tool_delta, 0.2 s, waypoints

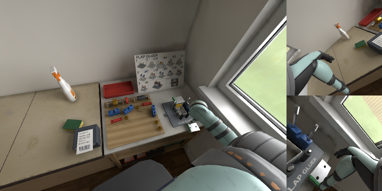R 368 602 313, -4 100 -1, 98 4 21, 81, tips 12 -10 103, 18 89 104, 3 89 105. L -486 356 -1, 0 100 0, 46 0 -89, 81, tips 13 10 103, 18 -89 104, 3 -90 105. Base. Head -27 44. Camera 1386, 4 76 65, 100 -5 0

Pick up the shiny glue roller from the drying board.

R497501525501500500500t500500500i500500500m500500500 L500500500500500500500 B500500500
